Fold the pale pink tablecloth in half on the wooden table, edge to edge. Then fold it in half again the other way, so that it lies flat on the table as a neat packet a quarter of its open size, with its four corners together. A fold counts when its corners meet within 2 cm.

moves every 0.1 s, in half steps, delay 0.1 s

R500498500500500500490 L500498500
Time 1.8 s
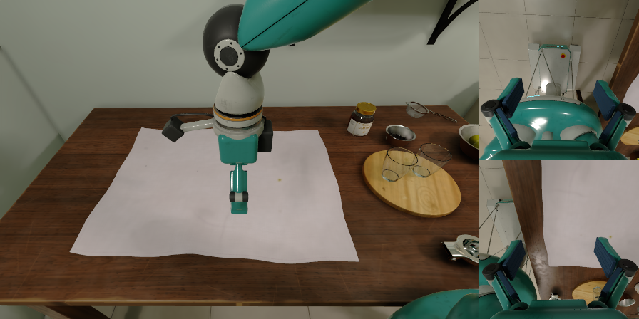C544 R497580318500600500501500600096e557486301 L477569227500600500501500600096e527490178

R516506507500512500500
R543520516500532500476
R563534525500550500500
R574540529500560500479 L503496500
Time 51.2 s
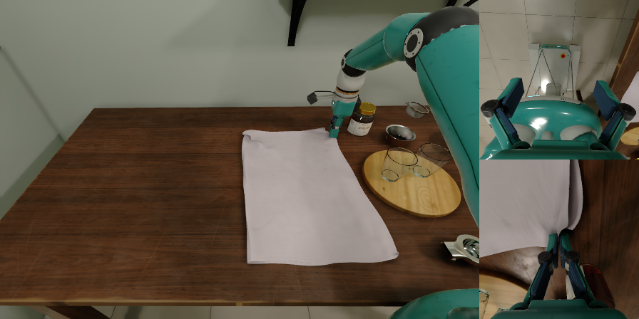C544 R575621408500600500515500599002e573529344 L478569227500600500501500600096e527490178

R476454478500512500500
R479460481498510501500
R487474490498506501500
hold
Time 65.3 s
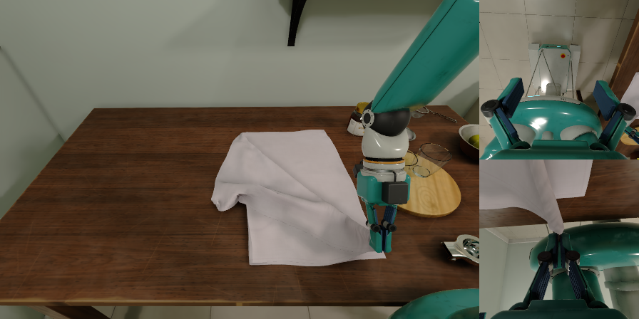C544 R562605304505582443600494501003e569491313 L478569227500600500501500600096e527490178

R459422498519496489500
R453420498525496492500
R451426497529498497500
R452434499532498504500
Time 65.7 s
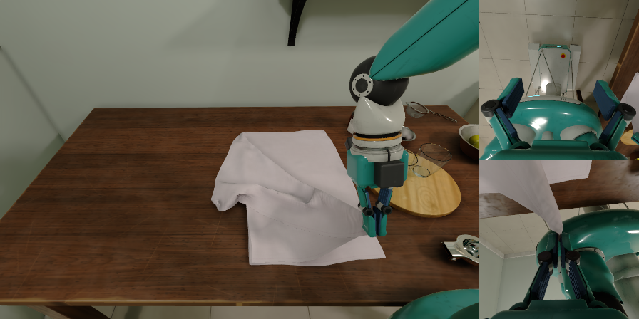C544 R552588304514590458599486502003e573482295 L477569227500600500501500600096e527490179

R448436500532500507500
R441434498529500507500
R433436499526500506500
R429438500521500506500
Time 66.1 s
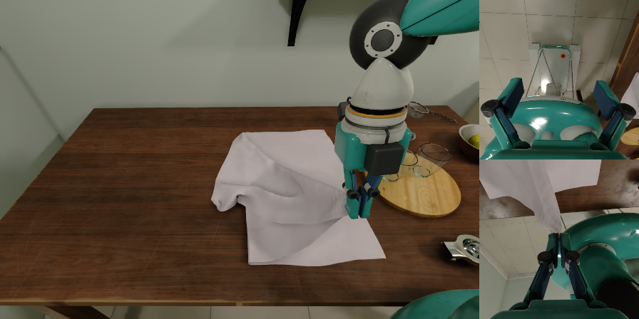C544 R540574303510598481599490500003e586480283 L478569227500600500501500600096e527490179

R425442501516500507500
R420446502513500510500
R416452500511500509500
R416456500509500508500
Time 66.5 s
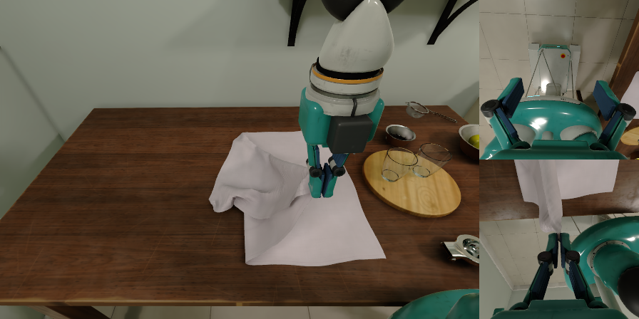C544 R523562304505600494600495499003e587481289 L478569227500600500501500600096e527490178

R413462503508500506500
R410466502505500506500
R409474501
R409480501501500502500
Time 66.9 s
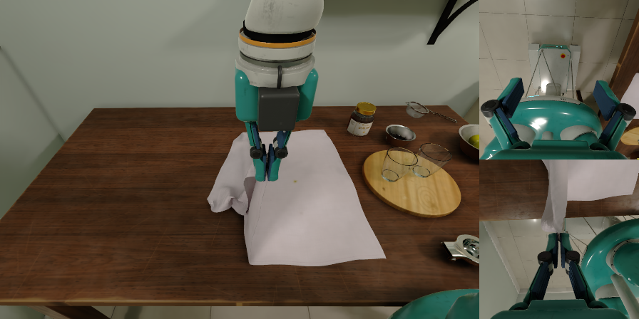C544 R503554304501600499600499499003e575482295 L477569227500600500501500600096e527490178

R408488502501500502500
R408496502
R409510501
R412522501
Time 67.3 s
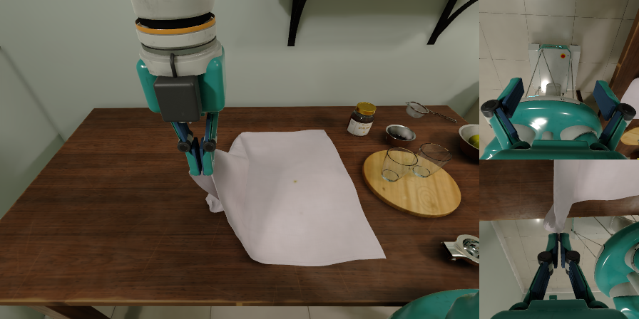C544 R483552305501600500600499499003e556484297 L477569227500600500501500600096e527490178

R420534502
R435544500
R450544500
R467538502
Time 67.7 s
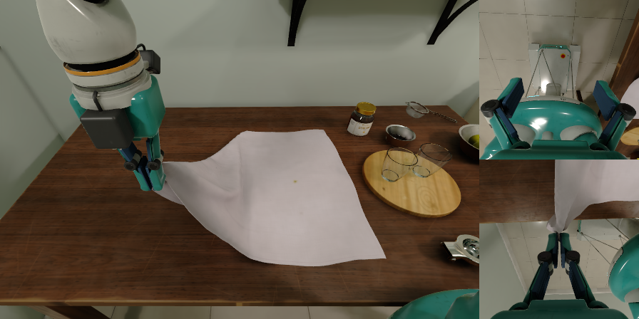C544 R466561305501600500600499499003e538490297 L477569227500600500501500600096e527490178

R480526501
hold
hold
hold
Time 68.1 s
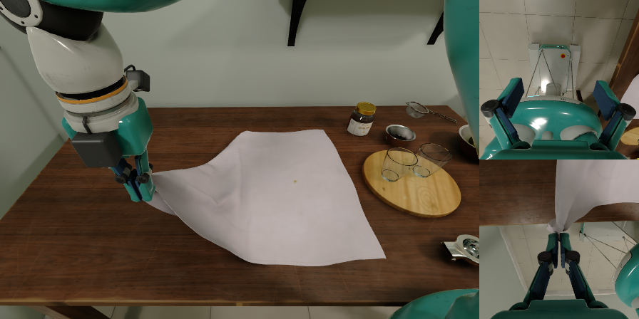C544 R462566305500600500600500499003e533494298 L477569227500600500501500600096e527490178

hold
hold
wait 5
R526498499
R550500500
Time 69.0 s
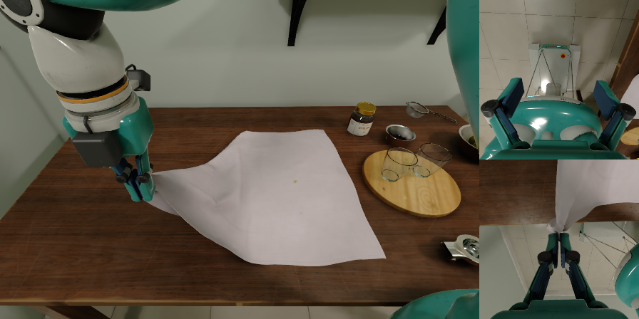C544 R463566305500600500600500499003e533493298 L477569227500600500501500600096e527490179

R571498500
R584500497
R593504495
R597508497
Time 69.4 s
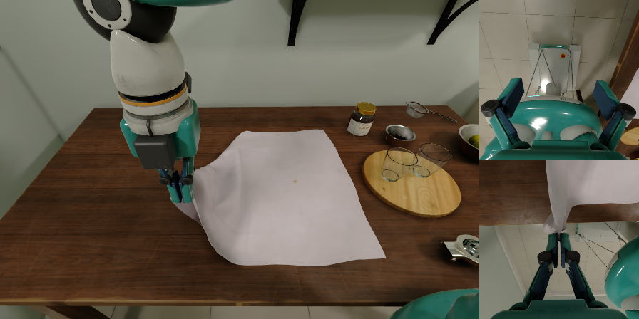C544 R479567304500600500600500499003e546488298 L477569227500600500501500600096e527490179

R598512498
R597518500499500498500
R595524498497500497500
R592530498495500494500
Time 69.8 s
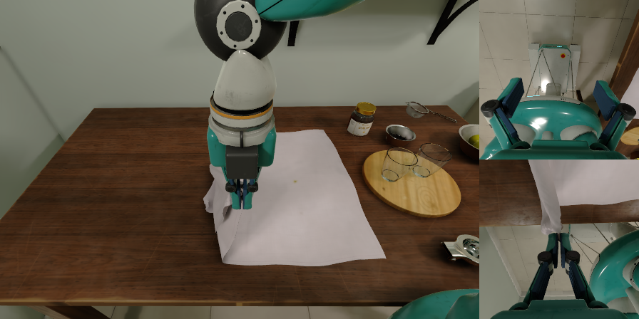C544 R501571304500600499600500499003e564483297 L477569227500600500501500600096e527490179

R591536499492500491500
R587544500490500488500
R582552501484500484500
R578558502480500483500
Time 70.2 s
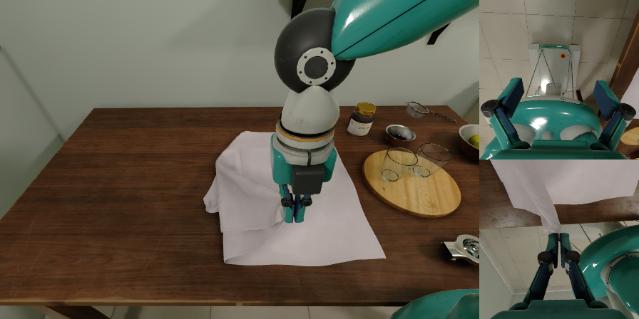C544 R520580304507599492600493500003e574482294 L478569227500600500501500600096e527490179

R572564502477500483500
R567566501476500484500
R559564502478502487500
R551560504481502490500
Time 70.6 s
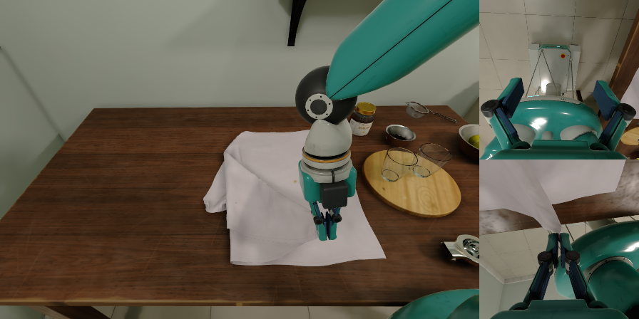C544 R536595304518595475598482502003e568483298 L477569227500600500501500600096e527490178

R539548503484500493500
R528534502489500496500
R516518500494500500500
hold
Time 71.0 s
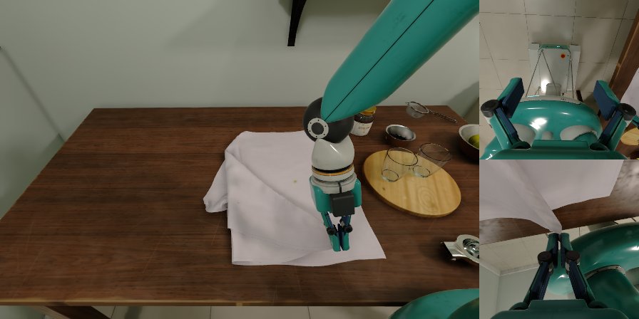C544 R543605304522591464597478503003e561488308 L477569227500600500501500600096e527490178

hold
R500496500502500499500
hold
hold
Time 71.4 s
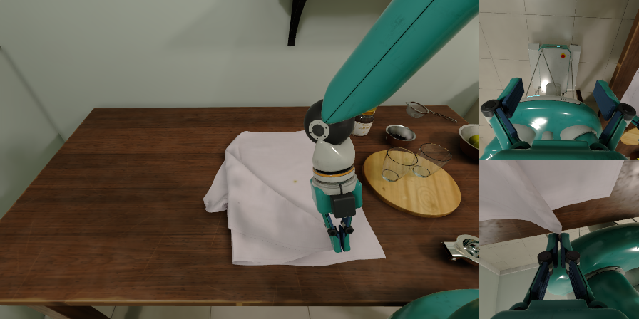C544 R544605304522591464597478503003e561489308 L477569227500600500501500600096e527490178

R514510501491502505500
R528522502484504509500
R535528502479504510500
R538528499479504510500
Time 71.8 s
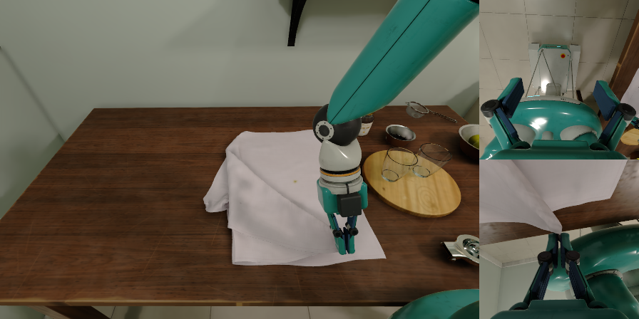C544 R548609304517588456598482503003e561491311 L477569227500600500501500600096e527490179

R538530499484504509500
R536530499487502506500
R531526500490500503500
R524518501494500502500
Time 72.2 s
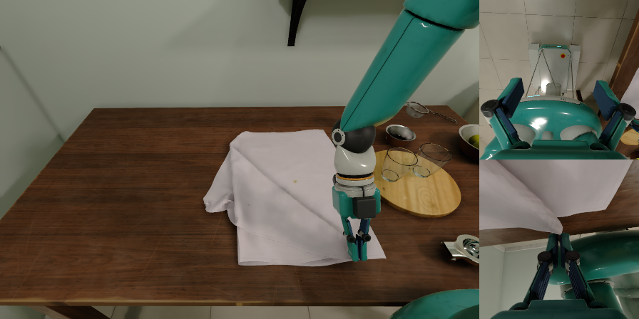C544 R556616304511583445599488502003e562497320 L477569227500600500501500600096e527490178

R513508500
R504502499500500500500
hold
hold
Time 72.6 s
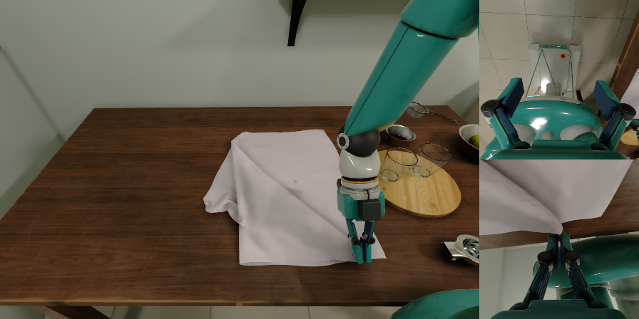C544 R558618304510582443599489502003e563500324 L477569227500600500501500600096e527490178

hold
R506500500
R511506501498500501500
R513508500497502503500
R511506501500502503511
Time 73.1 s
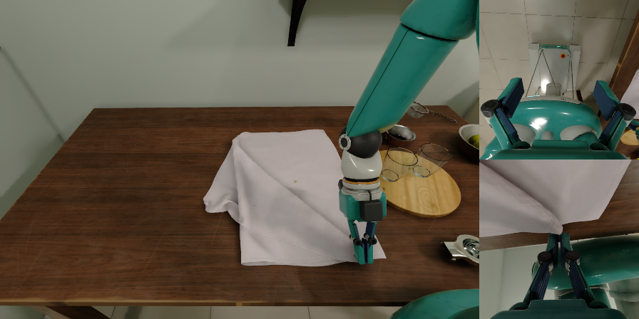C544 R559619304509582443599490502003e563501324 L477569227500600500501500600096e527490178

R508502501
R504498499500500500526
R503496500
R506496500
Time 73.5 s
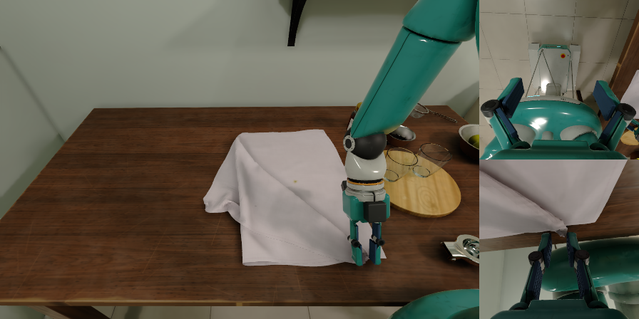C544 R561620304508582443600491502028e564501325 L477569227500600500501500600096e527490179

R511494501
R513492500
R513486500
R510476499
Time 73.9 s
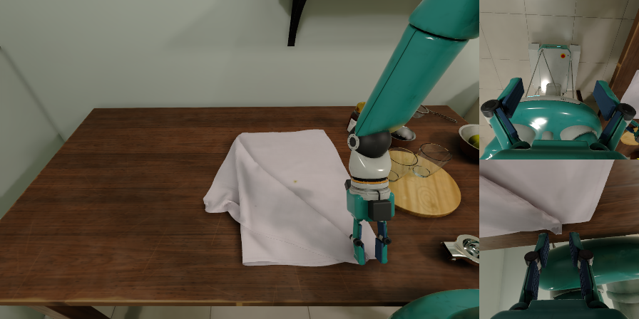C544 R563618304508582443600491502030e566501325 L478569227500600500501500600096e527490179

R503462500
R494454500
R494468500
hold
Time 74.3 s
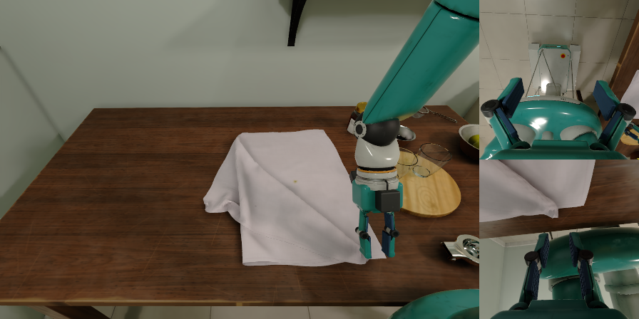C544 R563611304508582443600491502030e567495318 L477569227500600500501500600096e527490179

hold
hold
hold
hold
R473484512504498502500
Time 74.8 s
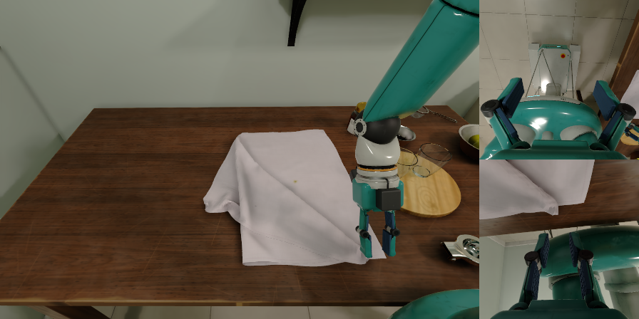C544 R563610304508582443600491502030e567494317 L477569227500600500501500600096e527490179

R444470524510496505500
R422468532515494506500
R412472535516494507500
R405480539518492509500
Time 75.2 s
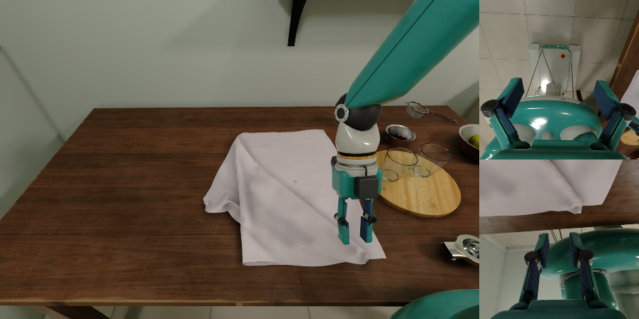C544 R550605310508586450600493505030e565491313 L477569227500600500501500600096e527490178

R403488540519492507500
R400494540519494507500
R400498540519494507500
R401500541519492507500
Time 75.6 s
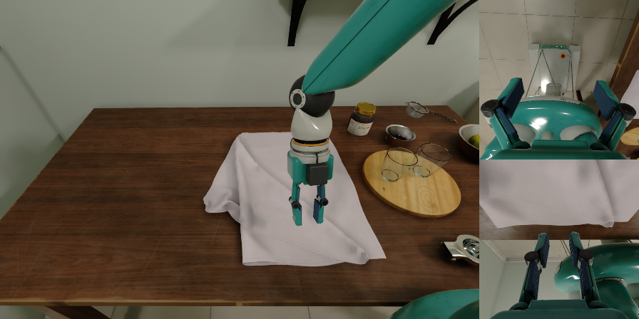C544 R528603319506593464599497510030e560491312 L477569227500600500501500600096e527490178

R401500541521492509500
R401500541519492507500
R401500541519492507500
R401506541521492506500
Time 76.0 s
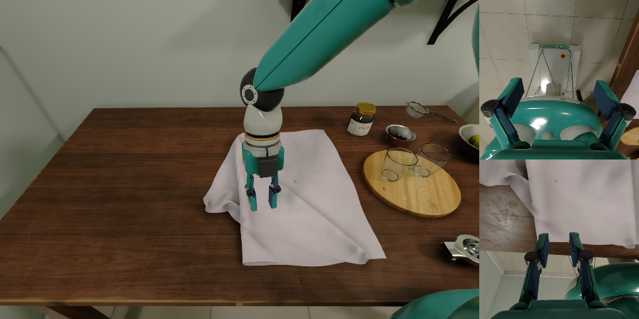C544 R506603328504597478599500516030e550495314 L477569227500600500501500600096e527490178

R403512540521492506500
R407522539519492504500
R413532537519494504500
R428536532517494504500
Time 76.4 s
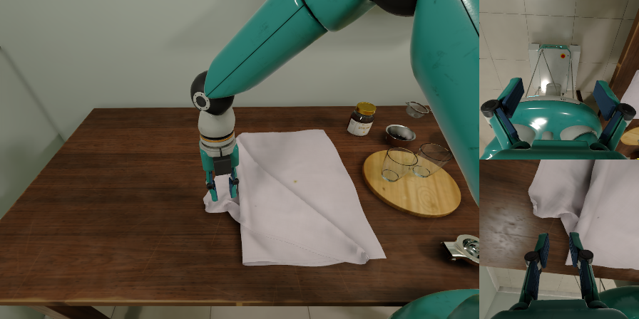C544 R485607336502600493598500522030e537503316 L477569227500600500501500600096e527490178

R445532525511494504500
R472520513507498502500
R493506504
R501498502
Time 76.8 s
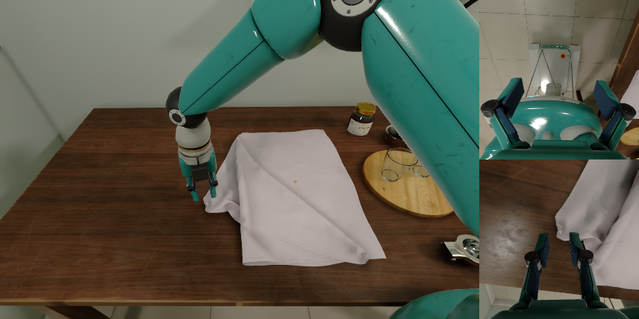C544 R475613341501600500597499525030e528511318 L477569227500600500501500600096e527490178

hold
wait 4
R503498500
hold
hold
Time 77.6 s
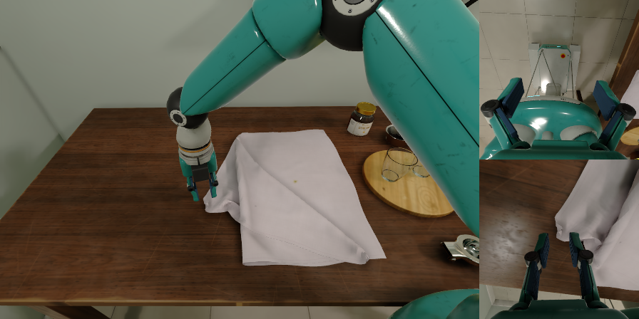C544 R476613341500600500597500524030e528511318 L477569227500600500501500600096e527490179

hold
R508504501500498500470
R515508503
R519510504500498500500
R519510504
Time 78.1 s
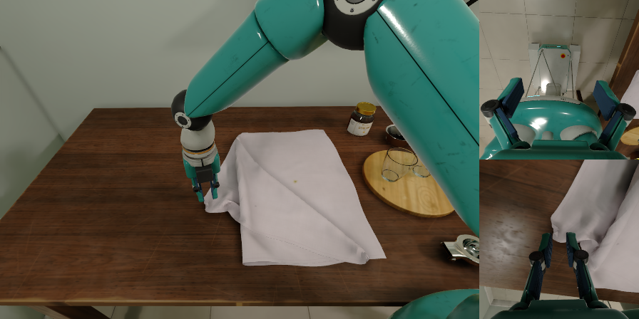C544 R478614341500600500597500526014e529511318 L477569227500600500501500600096e527490179

R519512504
R517512504502498499500
R510520502
R504526502
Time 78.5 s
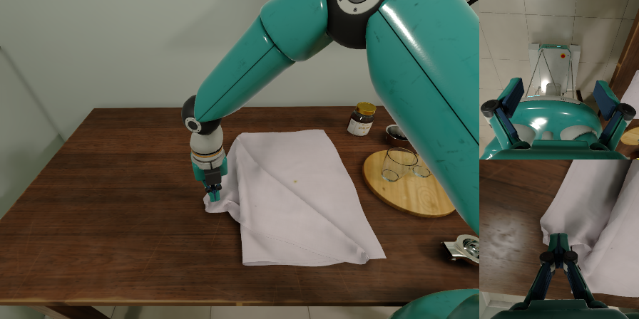C544 R481618342501600501596499527000e530511319 L477569227500600500501500600096e527490179

R501524502
R500520500500500500510
R496510498
R493500498500500500518
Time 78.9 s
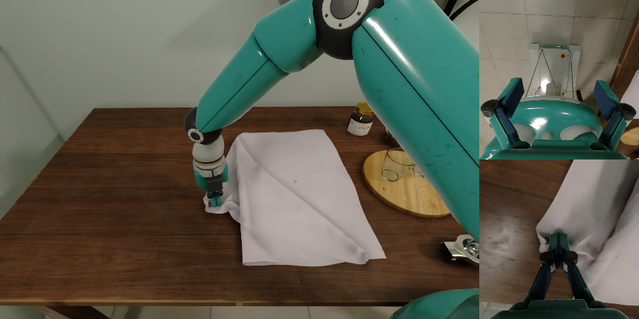C544 R481623342501600501596499527000e528514321 L477569227500600500501500600096e527490178

R490500498
R489502496500500500521
R490504495
R490502495500500500512
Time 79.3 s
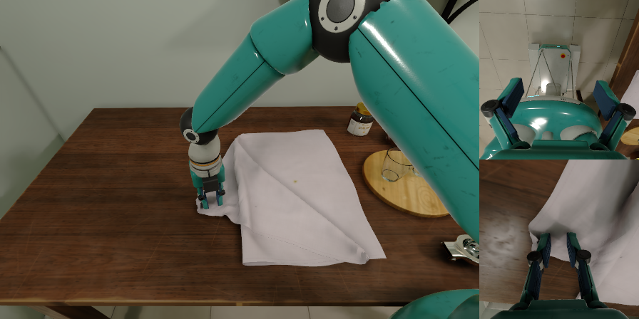C544 R479623342501600501596499527027e527515320 L478569227500600500501500600096e527490179

R490502495
R490502495499500498513
R489504496
R490504498
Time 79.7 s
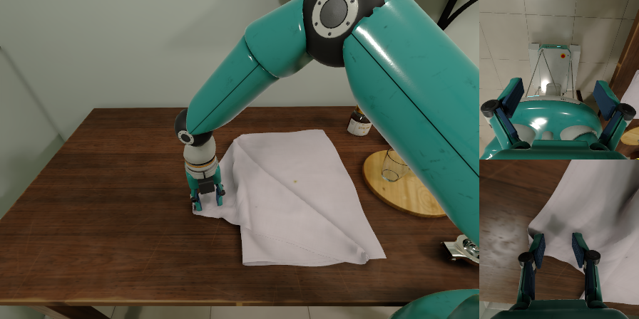C544 R477623341502600500596498527045e525516320 L478569227500600500501500600096e527490179

R495502497
R497500497500500500497
R499488498
R497476497498500501490
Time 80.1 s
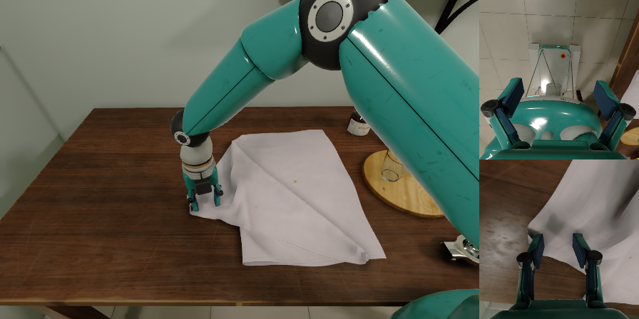C544 R476623341502600501596498527045e524517320 L477569227500600500501500600096e527490179

R490466495500498503500
R484464493500496503494
R478468492500496500500
R479474491500496500500
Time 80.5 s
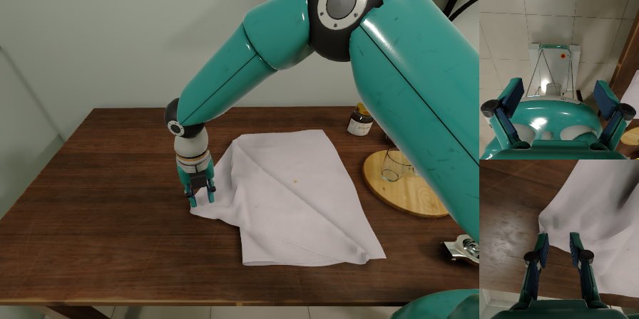C544 R473616340500600500596500528030e526514318 L477569227500600500501500600096e527490179

R488484495
hold
hold
hold
R491506505500514500504
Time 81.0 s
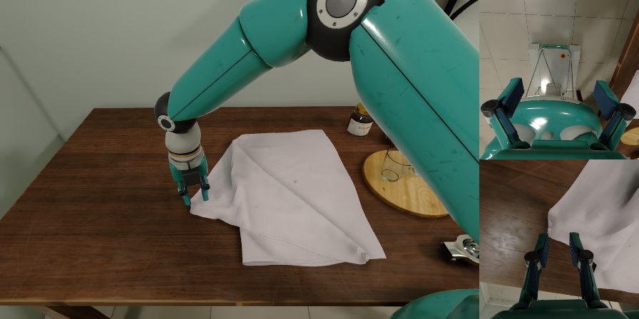C544 R471614339500600500595500530030e525513317 L477569227500600500501500600096e527490178

R481514508500528500506
R481524508500528500500
R487528506500522500500
R494526505500512500500
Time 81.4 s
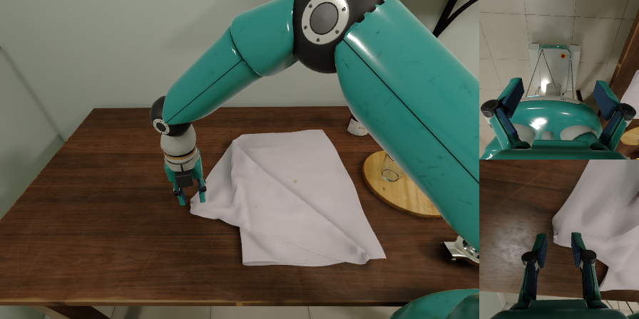C544 R467617340500600500599500515036e522517317 L477569227500600500501500600096e527490178

R500520503
R500510500
R502502499
hold
